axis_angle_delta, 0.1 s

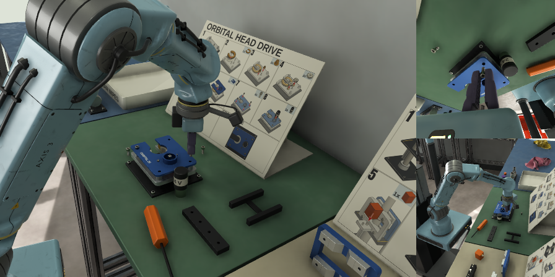R 485 185 94, 0 1 -100, -33 -95 -1, 9. Base. Camera 221 -458 542, 36 77 -52, 92 -40 5

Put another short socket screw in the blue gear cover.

position: 0.0 0.0 -0.9; rotation: 0.00 0.00 1.00 6.4; gripper: 0.0
base: 0.0 0.0 0.0
